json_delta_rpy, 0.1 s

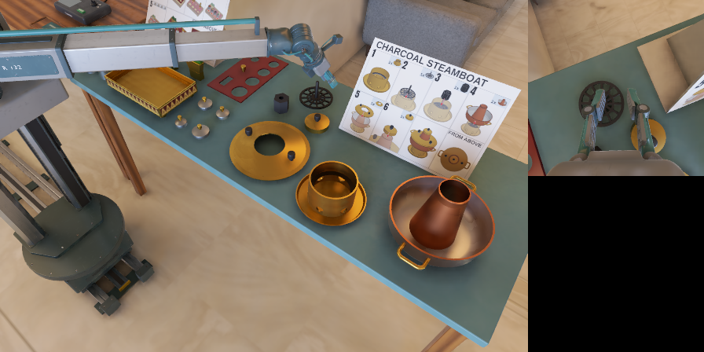R 742 820 102, 18 51 -84, 94 -34 0, 36. Base. Camera 1271 -148 936, -41 48 -78, 78 63 -3

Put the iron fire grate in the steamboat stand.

{"arm": {"position": {"x": -8.0, "y": -3.1, "z": 4.0}}}
